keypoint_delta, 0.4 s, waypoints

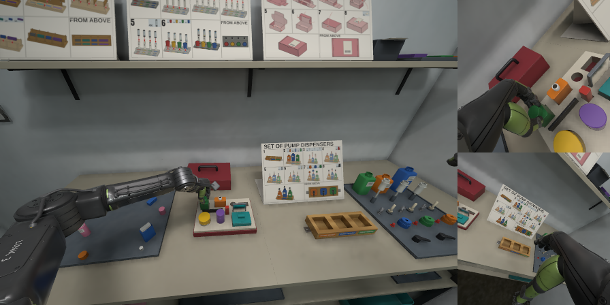R 383 141 158, 0 100 -1, 17 1 99, 96, tips 15 -12 123, 21 106 124, 4 106 125, -13 107 122, -28 104 102. L -108 520 482, 1 100 0, -23 0 -97, 18, tips 16 -29 124, 24 -60 125, 6 -64 125, -10 -41 58, -21 -41 52. Base. Head 10 30. Camera 605, 0 51 86, 100 0 0

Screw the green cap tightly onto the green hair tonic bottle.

R500500501500500499500500499t500500500i500500500r500500500 L498502500491501520508501476t502474490i498512496m500514494r500500499l500500499 B500500500
